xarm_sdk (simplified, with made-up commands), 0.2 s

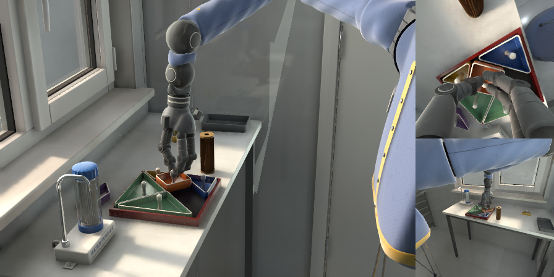R 680 -303 69, 6 10 -99, -80 60 1, 0, tips 0 -13 176, 15 4 175, -15 14 178. Base. Camera 282 1115 746, 20 -91 -37, -98 -20 -2
arm.set_servo_cartesian([680.4, -302.7, 69.2, 179.5, 6.8, -126.6])
arm.set_gripper_position(0)
arm.move_thumb(0.0, -13.1, 176.3)
arm.move_index(15.2, 4.0, 175.4)
arm.move_middle(-15.2, 13.6, 178.5)
base.move(0.0, 0.0, 0.0)

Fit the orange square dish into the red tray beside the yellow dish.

arm.set_servo_cartesian([681.5, -303.5, 63.7, 179.6, 7.2, -127.1])
arm.move_thumb(0.0, -6.7, 173.9)
arm.move_index(15.2, 4.7, 175.3)
arm.move_middle(-15.2, 2.9, 174.4)
base.move(0.1, 0.1, 0.0)
